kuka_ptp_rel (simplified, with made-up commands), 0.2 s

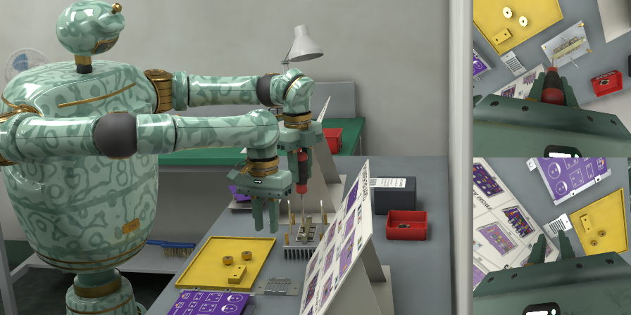R joints 104 2 -104 63 -108 98 -65, 545 7 174, -1 -1 -100, -100 -7 1, 25. L joints 89 43 -73 97 130 -127 -102, 507 226 214, 1 0 -100, 34 94 0, 29. Torso joints 333. Base. Camera 1336 -1172 754, -56 78 -29, 82 56 -8

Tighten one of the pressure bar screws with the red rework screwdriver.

R: PTP_REL {A1 0.01, A2 -0.06, A3 -0.01, A4 -0.04, A5 0.00, A6 0.02, A7 0.01}
L: PTP_REL {A1 3.59, A2 0.75, A3 -5.12, A4 0.39, A5 -0.68, A6 4.77, A7 22.65}
L: GRIP(19.4)
